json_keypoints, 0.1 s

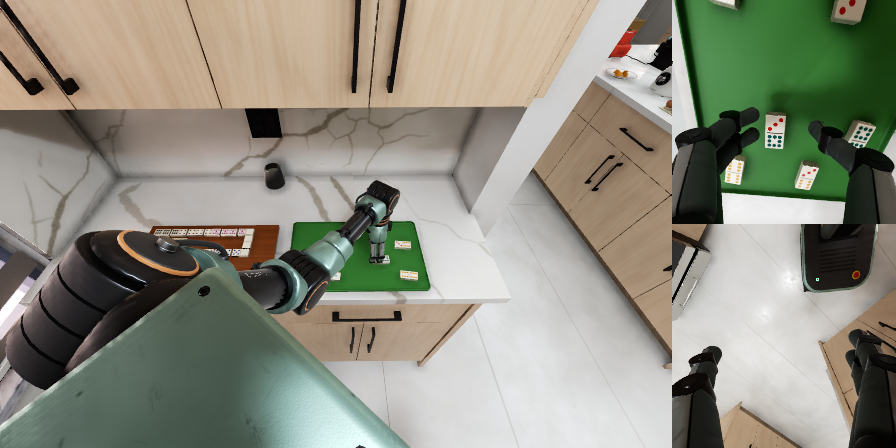R 227 -274 118, 0 -10 -100, 5 99 -10, 126, tips 0 -75 146, 12 74 147, -12 74 147. L 575 282 58, 0 0 -100, 72 70 0, 50, tips 0 34 145, 12 -33 147, -12 -33 146. Base. Head 40 50. Camera 112 47 783, 49 42 -76, 64 -77 0
{"right": {"points": [227.1, -262.1, 237.6, 223.3, -346.3, 125.1, 231.1, -201.0, 111.1], "thumb": [0.0, -74.9, 145.6], "index": [11.5, 73.7, 146.7], "middle": [-11.5, 73.7, 146.7]}, "left": {"points": [574.6, 282.3, 177.7, 600.0, 306.5, 57.6, 549.4, 257.5, 57.7], "thumb": [0.0, 34.3, 145.4], "index": [11.5, -33.1, 146.9], "middle": [-11.5, -33.4, 146.4]}, "base": [0.0, 0.0, 0.000], "head": [0.700, 0.868]}

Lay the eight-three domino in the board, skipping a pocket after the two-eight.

{"right": {"points": [228.1, -260.9, 237.7, 224.2, -345.4, 125.5, 232.0, -200.2, 111.1], "index": [11.5, 73.6, 146.8], "middle": [-11.5, 73.6, 146.8]}, "left": {"points": [574.8, 283.8, 177.1, 600.4, 307.9, 57.0, 549.6, 258.6, 57.2], "thumb": [0.0, 34.3, 145.3], "index": [11.5, -33.8, 146.8], "middle": [-11.5, -33.5, 146.3]}, "base": [-1.0, -6.3, -0.041], "head": [0.697, 0.868]}
